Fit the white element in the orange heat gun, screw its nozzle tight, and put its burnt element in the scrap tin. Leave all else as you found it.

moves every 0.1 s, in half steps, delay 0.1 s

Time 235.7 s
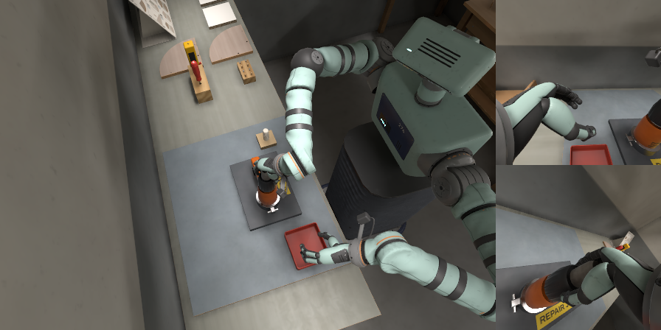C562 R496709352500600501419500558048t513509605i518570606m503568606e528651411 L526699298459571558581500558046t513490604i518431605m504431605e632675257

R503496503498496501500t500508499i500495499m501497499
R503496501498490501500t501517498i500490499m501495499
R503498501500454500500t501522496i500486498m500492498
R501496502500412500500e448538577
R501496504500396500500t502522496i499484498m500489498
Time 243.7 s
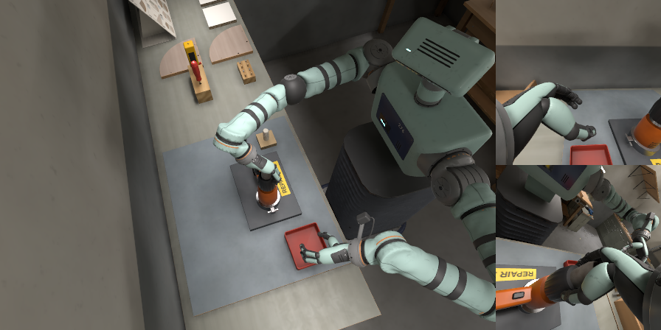C562 R496707352500600500590500456044t513511605i518568605m503567605e520679414 L526699298459571558581500558046t513490604i518431605m504431605e632676257

hold
R503486503
R503470503500502500500
R503440503500514500500
R504414505500528500500
R501410510500534500500e498466518
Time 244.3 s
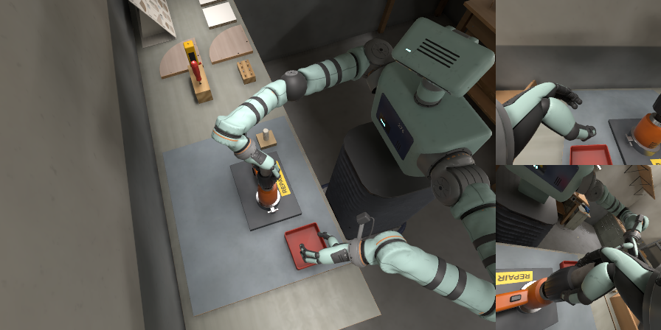C562 R496696352500600500585500447044t513511605i518568605m503568605e520672415 L526699298459571558581500558046t513490604i518431605m504431605e632676257

R494422521500536500500
R479456549500534500500
R465488576499534498500
R454508590499534498500
R453514592500532500500
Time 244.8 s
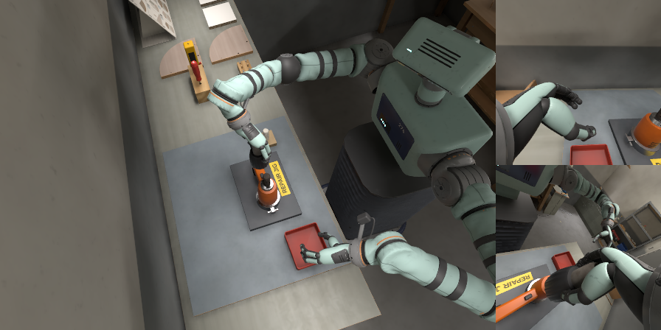C562 R489687366500600500562500421044t513511605i518568605m503568605e514673434 L526699298459571558581500558046t513490604i518431605m504431605e632676257

R455516591500530500500
R457516591500530500500
R456518589500532500500
R454522590500534500500 L502496506497502499500
R457536584500534500500 L491492522492504494500
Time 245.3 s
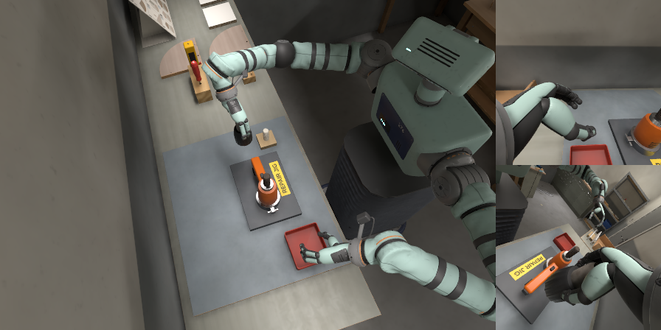C562 R476693391500600500535500406044t513511605i518568605m503568605e514679456 L526699299460571557582500558046t513490604i518431605m504431605e632675257

R462552574500534500500 L478488541484504491500
R469570559500534500500 L466484562477506487500
R479586543502532499500 L457480578471510484500
R489594525500530500500 L453478586467512484500
R498596511500526500500t500522495m501491499 L456478587467510484500
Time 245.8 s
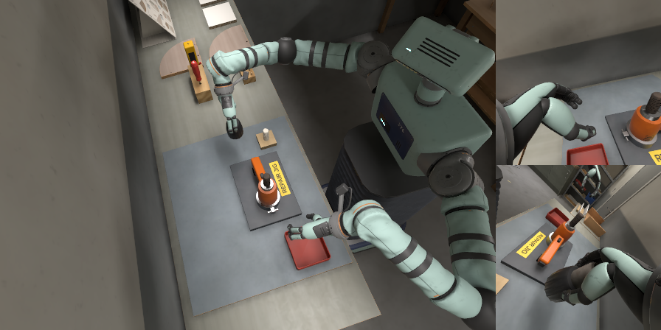C562 R468714405500600500503500400044t513511605i518568605m503568605e518693472 L516697315474587542586502551046t513490604i518431605m504431605e601679259

R502596506500524500500 L456482587469510483500
R505596502500524500500 L456488587469510483500
R504598501500524500500 L456496587469510483500
R504594501500522500500 L455502585471510484500
R503568501501514502500 L456510581475508488500
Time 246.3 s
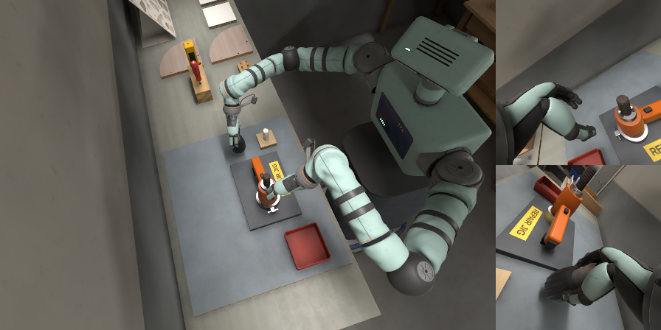C562 R468743406501600500480500402044t512511604i518568605m504568606e524709477 L504696339492599515591501542046t513490604i518431605m504431605e568667279

R502536499 L460514575477508489500e434462590
R503518497 L471512557482506491500e453474573
R506508498 L481506538490504495500
R504502499 L493504517495502498500
R502500499500500500500 L499500503
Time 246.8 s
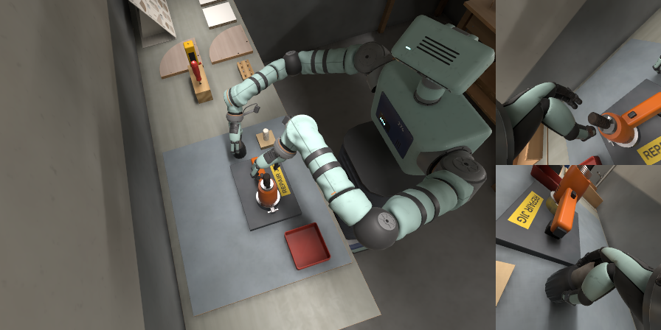C562 R468749406500600500478500402044t512511604i518568605m504568606e526712477 L497700352501600499593500538046t513490604i518431605m504431605e556660297

hold
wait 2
Rt502523496
hold
L502498495
hold
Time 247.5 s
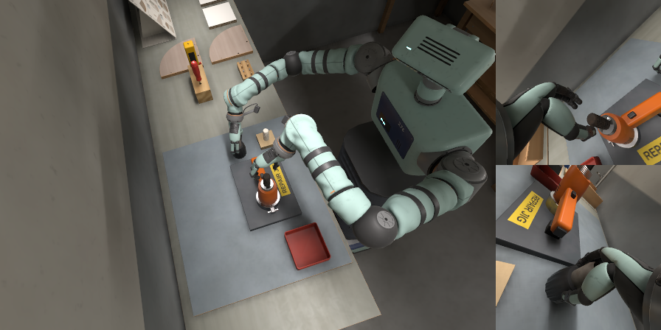C562 R468749406500600500478500402044t512511604i518567605m504568606e526712477 L496700352500600499593500538046t513490604i518431605m504431605e556661296

hold
L502496499
hold
Rt501512498i499494499m500495499 L502504499t500494500i500505500m500505500
R502500499500498500500t500499500i500499500m500499500 L502516499e498504501
Ri500501500m500501500 L500526500503500501500i500505500m500505500e498504501
R502498499t500499500i500502500m500502500 L500534500t500496500i500505500m500505500
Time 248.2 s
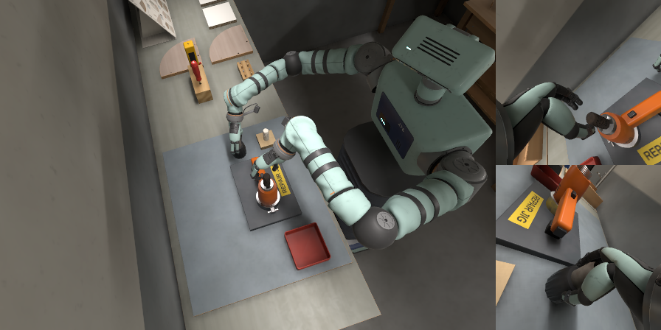C562 R468749406500600500479500402046t512509604i518568605m504568606e526713477 L496703352500600500593500538037t513485604i518435605m504435605e557661296

R502482499500502500500t500499500i500503500m500503500 L504538499t500496500m500505500
R502458499t500498500i500503500m500503500 L504534499i500504500m500505500
R504434499t500497500i500503500 L504524499t500496500i500504500m500505500e498506501
R504414499i500501500 L504516501t500496500i500504500m500505500e499500503
R512416504500506500500t500499500 L504508499t500496500i500504500m500505500e499500503
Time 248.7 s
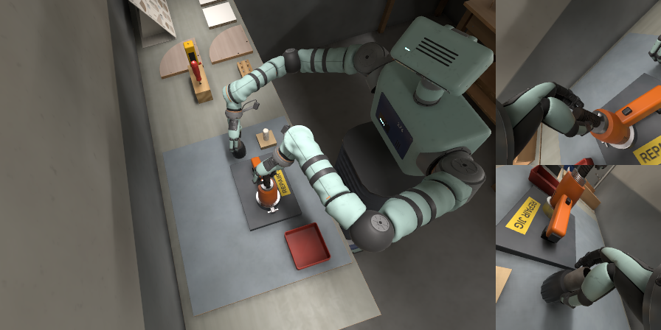C562 R468739406500600500478500402053t512506604i518572605m504572606e524706478 L496712352500600500593500538025t513480604i518442605m504443605e556664296

R527438510500518500500t501500500 L502502499500498500500t500496500i500504500m500505500
R537462517500528500500t501501500 Lt500496500i500504500m500501500
R543484521499532498500i499500500 L504496499t500501500i500504500
R548496524499532498500 Lt500494498i500503499m500503498
R548502524500534500500m500499500e529494543 Lt501481494i500511496m500508497
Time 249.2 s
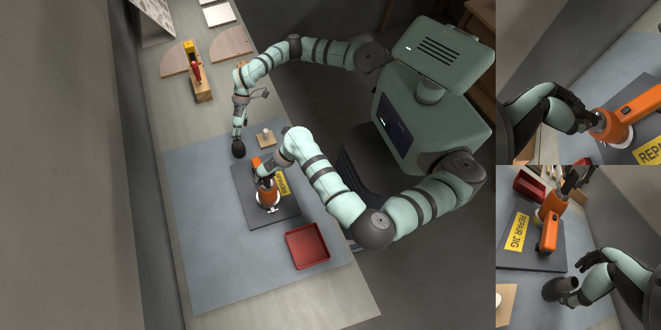C562 R476728410500600500457499410053t513506604i518572605m504572606e530699490 L496713352500600501592500539020t513478605i518446606m504445606e556663296

R549506521500534500500e527494537 Lt502474490i499515494m500510496
R552510522499532498500e529492536
R553518524501532497500 L502494499500502500500m501510497
R555524524502534499500 L501490497t503475490i499515494m501511496
R549524521500530500500 L503484497t504472488i500518493m501512495
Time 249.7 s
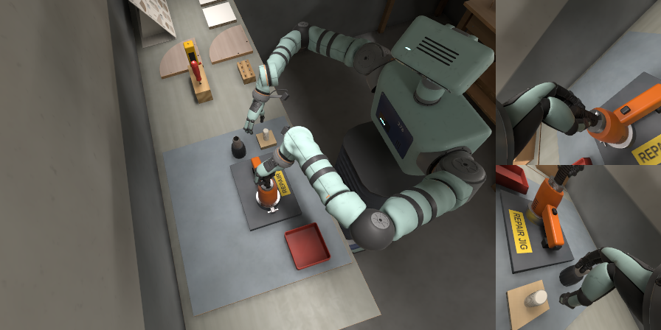C562 R490732417499600500430500428053t513507604i518572605m504571606e539696501 L496713352500600500593499538016t513475604i517447605m503446606e556663296

R537518517499522498500 L504476499t504468485i500520491m501513494
R522510509499514498500 L504474499t503470486i499518492m501512494
R510502503 L502474499t502477491i495511496m500510496
R502498499502500499500 L501474497t503475489i494510496m500514494
L501476497t505472487i496514494m501515493
